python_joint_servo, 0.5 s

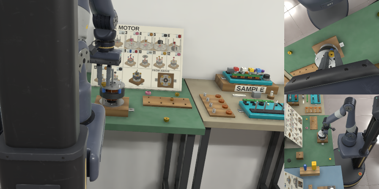R joints 21 18 125 0 37 169, 305 -92 121, 0 0 -100, 17 99 0, 19. Torso joints 521. Base. Camera -681 -148 491, 92 -8 -38, -6 -100 7
arm.servo_j([0.359, 0.316, 2.185, 0.000, 0.638, 2.952])
arm.gripper.move(0.019)
torso.move(0.521)
base.move(0.000, 0.000, 0.000)

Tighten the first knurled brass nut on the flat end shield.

arm.servo_j([0.359, 0.310, 2.185, 0.000, 0.644, 2.761])
arm.gripper.move(0.034)
